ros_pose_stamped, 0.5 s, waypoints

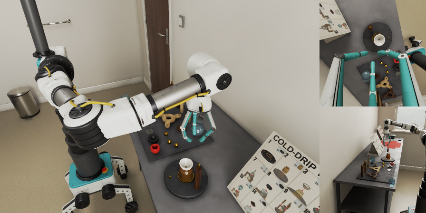R 515 -516 974, -1 2 -100, -61 79 2, 35, tips 0 -24 199, 20 12 200, -20 12 200. Base. Camera 230 -982 1497, 25 78 -57, 94 -34 -5
pose: {position: {x: 0.5150, y: -0.5161, z: 0.9739}, orientation: {x: 0.322, y: -0.947, z: -0.010, w: 0.003}}
gripper: {position: 0.0347}
thumb: {thumb_x: 0.0000, thumb_y: -0.0239, thumb_z: 0.1993}
index: {index_x: 0.0205, index_y: 0.0119, index_z: 0.1997}
middle: {middle_x: -0.0205, middle_y: 0.0119, middle_z: 0.1998}
base: {forward: 0.0000, left: 0.0000, turn_left: 0.000}

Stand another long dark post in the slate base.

pose: {position: {x: 0.5785, y: -0.3044, z: 0.9797}, orientation: {x: 0.322, y: -0.947, z: -0.007, w: 0.003}}
gripper: {position: 0.0346}
thumb: {thumb_x: 0.0000, thumb_y: -0.0240, thumb_z: 0.2000}
index: {index_x: 0.0208, index_y: 0.0123, index_z: 0.1997}
middle: {middle_x: -0.0206, middle_y: 0.0119, middle_z: 0.1997}
